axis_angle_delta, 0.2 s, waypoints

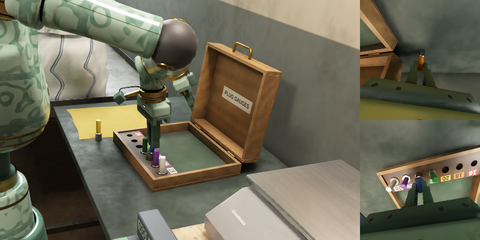R 401 -95 899, 7 0 -100, -2 100 0, 13. L 646 153 875, 44 -19 -88, 41 91 1, 13. Base. Camera -28 -1107 1426, 41 83 -39, 91 -42 7

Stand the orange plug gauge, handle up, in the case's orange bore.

right position: -0.6 0.0 -0.4; rotation: 0.00 -1.00 0.00 6.0; gripper: 0.0
left position: 0.0 0.0 -0.1; rotation: -0.68 -0.73 -0.11 0.3; gripper: 0.0
base: 0.0 0.0 0.0
